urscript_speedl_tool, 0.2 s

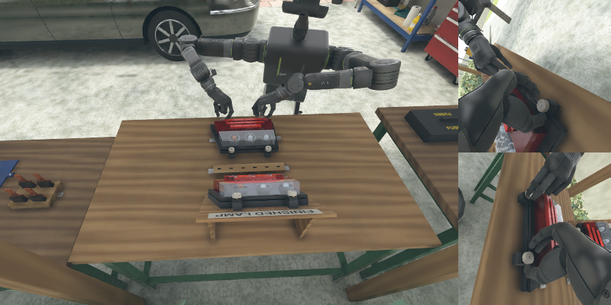R -35 718 819, -4 97 -25, 93 -6 -37, 32, tips 15 24 124, 24 71 125, 6 71 125, -10 40 66, -21 39 60. L 158 721 819, -13 97 -20, 93 5 -37, 33, tips 16 -23 124, 23 -71 125, 6 -71 125, -10 -39 65, -22 -40 59. Base. Camera 783, 0 77 63, 100 1 0

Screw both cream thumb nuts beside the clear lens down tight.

speedl(in_tool([-0.003, 0.001, -0.020, 0.00, 0.00, 0.00]), a=5) # right
rq_move(168) # right
set_thumb([0.000, 0.000, 0.000]) # right
set_index([0.000, 0.000, 0.000]) # right
set_middle([0.000, 0.000, 0.000]) # right
set_ring([0.000, 0.000, 0.000]) # right
set_little([0.000, 0.000, 0.000]) # right
speedl(in_tool([-0.003, -0.001, -0.019, 0.00, 0.00, 0.00]), a=5) # left
rq_move(166) # left
set_thumb([0.000, 0.000, 0.000]) # left
set_index([0.000, 0.000, 0.000]) # left
set_middle([0.000, 0.000, 0.000]) # left
set_ring([0.000, 0.000, 0.000]) # left
set_little([0.000, 0.000, 0.000]) # left
set_base([0.000, 0.000, 0.00])
